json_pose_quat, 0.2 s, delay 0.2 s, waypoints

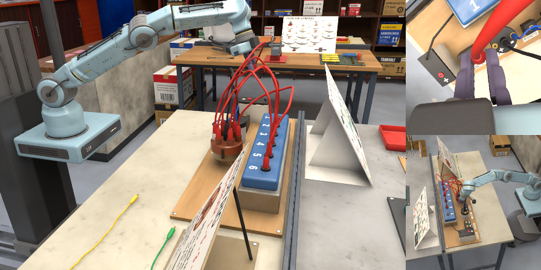R 775 159 288, 35 -14 -93, -37 -93 0, 14. Base. Camera 943 -998 575, -27 86 -43, 96 29 -3
{"arm": {"position": [0.775, 0.159, 0.288], "rotation": [0.039, 0.964, -0.185, 0.189], "gripper": 0.014}, "base": [0.000, 0.000, 0.000]}

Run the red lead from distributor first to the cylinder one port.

{"arm": {"position": [0.832, 0.144, 0.228], "rotation": [0.055, 0.939, -0.169, 0.293], "gripper": 0.000}}
